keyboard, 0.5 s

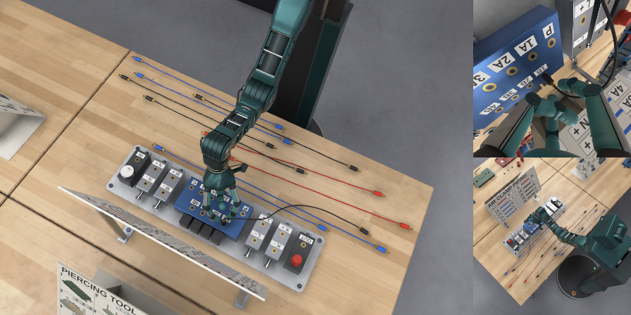R -13 1136 376, 10 72 -69, 11 -70 -71, 29, tips 0 29 107, 17 10 152, -17 10 152. Base. Camera 1233, 2 90 44, 100 -2 0

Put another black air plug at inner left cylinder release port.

> d32 r74 w20 k18 e11 l8 x1
